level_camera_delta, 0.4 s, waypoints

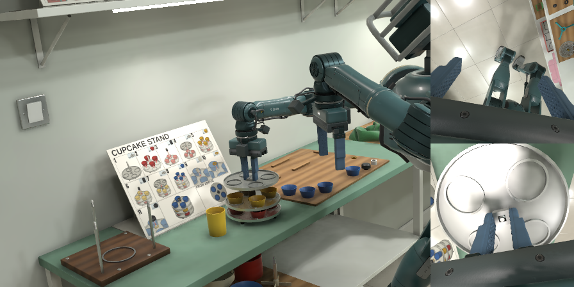R 56 559 1657, 1 100 0, 84 -1 -55, 21. L 231 387 1231, 0 100 0, -12 0 99, 110. Base. Camera 689, -3 26 97, 99 10 0

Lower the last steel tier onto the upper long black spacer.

R500510500500500500490 L500500500 B500500500
